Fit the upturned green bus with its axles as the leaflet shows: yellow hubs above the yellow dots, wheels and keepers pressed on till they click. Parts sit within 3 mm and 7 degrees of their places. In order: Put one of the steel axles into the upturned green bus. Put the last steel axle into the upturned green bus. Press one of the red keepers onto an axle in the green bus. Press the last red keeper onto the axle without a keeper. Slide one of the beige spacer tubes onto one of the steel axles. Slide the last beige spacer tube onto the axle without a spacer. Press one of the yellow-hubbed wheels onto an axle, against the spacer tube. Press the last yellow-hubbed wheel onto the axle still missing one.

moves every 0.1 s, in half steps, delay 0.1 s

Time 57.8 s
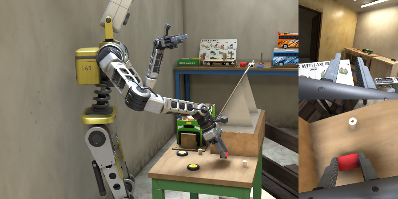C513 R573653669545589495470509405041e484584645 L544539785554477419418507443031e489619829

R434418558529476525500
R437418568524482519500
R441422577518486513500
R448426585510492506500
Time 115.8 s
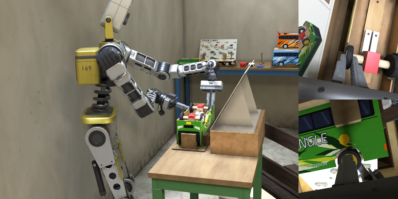C513 R549634783590530468534500594000e490617729 L575630774486591461406500533011e517589825

hold
L500502500
hold
L500500500
hold
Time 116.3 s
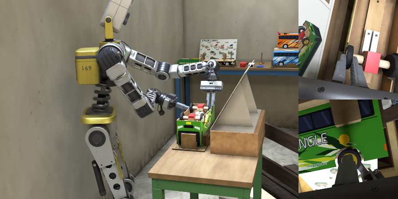C513 R549634783590530468534500594000e490617729 L575630774487591461406500533011e517589825

R500498500500500500526 L500498500500500500520
hold
L500500500
hold
Re512494498
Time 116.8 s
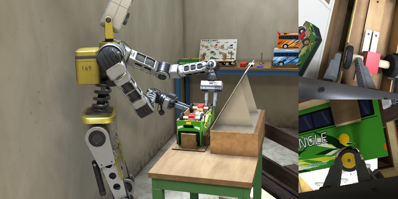C513 R549634783590530468534500594026e490617729 L575630774487591461406501533031e517589825

Re534480495
R500502500e548468497
Re550460500
Re549456503
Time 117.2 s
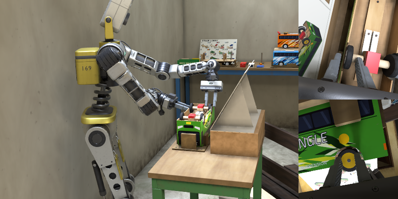C513 R549634783590530468534500594026e499610729 L575630774487591461406500533031e517589825

Re545454508
Re541454509
Re537452514
Re534450516
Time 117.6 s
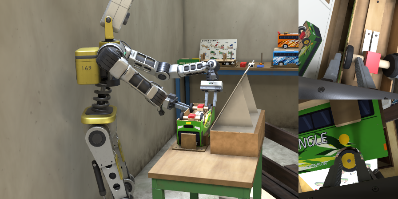C513 R549634783590530468534500594026e508600731 L575630774486591461406500533031e517589825

Re528448519
R496500502499500503500e521454518 L501496502
R491498505e512464518 L502492504
R478490505504500512500e519450519 L502476512
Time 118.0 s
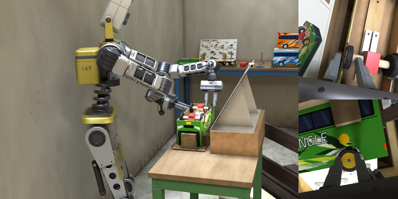C513 R548634783590530468533500594026e512592734 L575630774486591461406500533031e518589825

R460478506510500527500e528436510 L503452523
R457460496511500533500e536422494 L501432531
R465438480511502528500e539406484 L495424537
R476436477507502521500e532416478 L490434537
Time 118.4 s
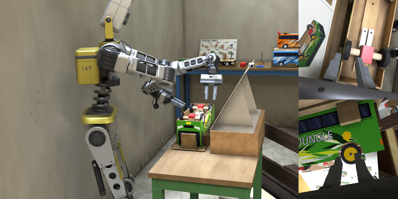C513 R540627783583548471533500594026e520573735 L575618779487591461406501533031e519585831

R484454483e517444486 L489456526e501480531
R493474490e506470494 L491480514e501486522
Le500494509
L500500500
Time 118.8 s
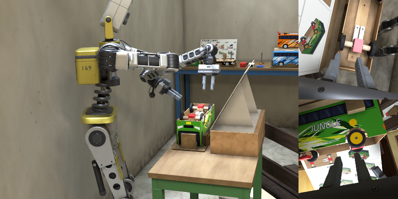C513 R537619779579554472534501594026e523565733 L573610784487591461406501533031e519582835

hold
hold
hold
hold
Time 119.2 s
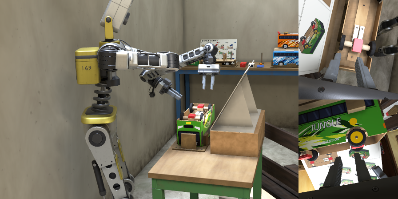C513 R537618779579554471534501594026e523565733 L573610784486591461406500534031e519582835

hold
hold
hold
hold
